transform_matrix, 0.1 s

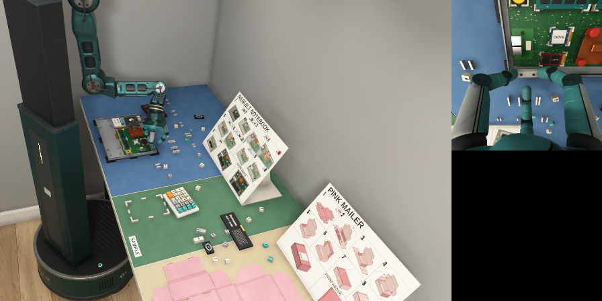R 231 -218 40, 1 0 -100, 84 54 1, 34, tips 0 -26 152, 25 15 152, -18 10 150. Base. Camera -791 -1236 1139, 67 42 -61, 61 -78 14
matrix: -0.536 0.844 0.009 0.231 0.844 0.536 -0.003 -0.218 -0.007 0.006 -1.000 0.040; gripper: 0.034; thumb: 0.000 -0.026 0.152; index: 0.025 0.015 0.152; middle: -0.018 0.010 0.150
base: 0.000 0.000 0.000

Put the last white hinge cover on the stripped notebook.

matrix: -0.535 0.845 -0.003 0.232 0.845 0.535 0.002 -0.218 0.003 -0.001 -1.000 0.038; gripper: 0.019; thumb: 0.000 -0.021 0.151; index: 0.018 0.012 0.150; middle: -0.019 0.011 0.150
